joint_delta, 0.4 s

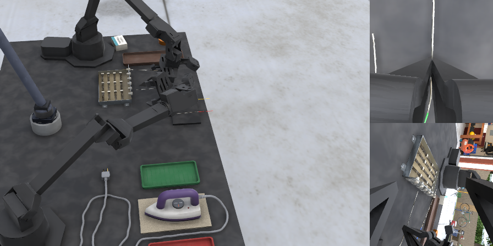R joints 43 63 28 67 99 -8, 346 45 124, -74 55 -39, -34 19 92, 66. L joints 35 26 93 9 71 41, 386 209 32, -21 -3 -98, -17 99 0, 0. Camera 511 -1285 1122, -2 76 -64, 100 4 2

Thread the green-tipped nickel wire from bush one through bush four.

L443438594487460436500
